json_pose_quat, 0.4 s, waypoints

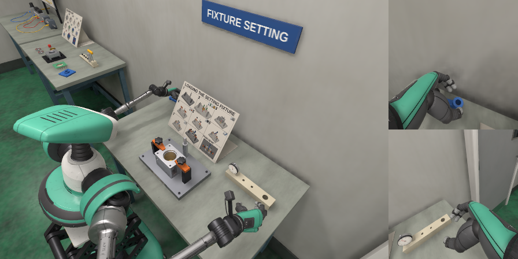R 436 -525 194, 59 49 -64, 64 -77 1, 44, tips 15 17 124, 24 76 125, 7 77 125, -10 40 66, -21 39 59. L 810 292 60, 42 -57 -71, -81 -59 0, 46, tips 15 -16 124, 23 -77 125, 6 -77 125, -10 -40 66, -22 -39 60. Base. Camera 8 -691 963, 50 53 -68, 73 -68 0
{"right": {"position": [0.436, -0.525, 0.194], "rotation": [0.140, -0.851, -0.312, -0.398], "gripper": 0.044, "thumb": [0.015, 0.017, 0.124], "index": [0.024, 0.076, 0.125], "middle": [0.007, 0.077, 0.125], "ring": [-0.010, 0.040, 0.066], "little": [-0.021, 0.039, 0.059]}, "left": {"position": [0.810, 0.292, 0.060], "rotation": [0.171, 0.824, -0.419, 0.341], "gripper": 0.046, "thumb": [0.015, -0.016, 0.124], "index": [0.023, -0.077, 0.125], "middle": [0.006, -0.077, 0.125], "ring": [-0.010, -0.040, 0.066], "little": [-0.022, -0.039, 0.060]}, "base": [0.000, 0.000, 0.000]}

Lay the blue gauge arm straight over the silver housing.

{"right": {"position": [0.437, -0.525, 0.194], "gripper": 0.045, "index": [0.024, 0.077, 0.125], "middle": [0.006, 0.076, 0.125]}, "left": {"position": [0.818, 0.280, 0.026], "rotation": [0.172, 0.823, -0.418, 0.345], "gripper": 0.045, "thumb": [0.015, -0.017, 0.124], "index": [0.023, -0.076, 0.125], "middle": [0.006, -0.076, 0.125], "little": [-0.021, -0.039, 0.060]}}
